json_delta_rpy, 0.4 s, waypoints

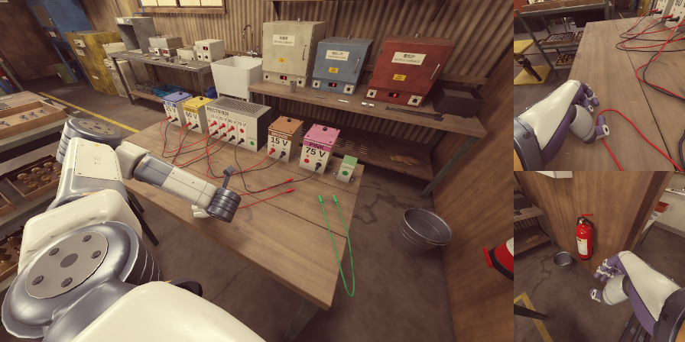R 525 -289 302, 42 28 -86, 55 -84 0, 22, tips 15 29 124, 21 65 126, 4 65 125, -12 66 122, -28 68 109. L 358 450 0, 46 21 -86, 44 -90 1, 11, tips 18 -28 106, 17 -65 108, 6 -43 74, -10 -41 64, -22 -39 60. Base. Head 39 41. Camera 116 53 545, 59 47 -66, 62 -78 0

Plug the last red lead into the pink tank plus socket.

{"right": {"thumb": {"thumb_x": 0.0, "thumb_y": -0.3, "thumb_z": 0.0}, "index": {"index_x": 0.0, "index_y": -0.1, "index_z": 0.3}, "middle": {"middle_x": 0.0, "middle_y": -0.5, "middle_z": 0.4}, "ring": {"ring_x": 0.0, "ring_y": 0.1, "ring_z": 0.0}, "little": {"little_x": 0.1, "little_y": -0.2, "little_z": 0.0}}, "left": {"position": {"x": 0.1, "y": 0.0, "z": 9.0}, "grip": 0.12, "thumb": {"thumb_x": 0.0, "thumb_y": 0.6, "thumb_z": 0.6}, "index": {"index_x": -0.5, "index_y": -0.5, "index_z": 0.6}, "middle": {"middle_x": 0.0, "middle_y": -0.1, "middle_z": 0.3}, "ring": {"ring_x": 0.0, "ring_y": 0.0, "ring_z": 2.0}, "little": {"little_x": 0.3, "little_y": 0.3, "little_z": 0.4}}}
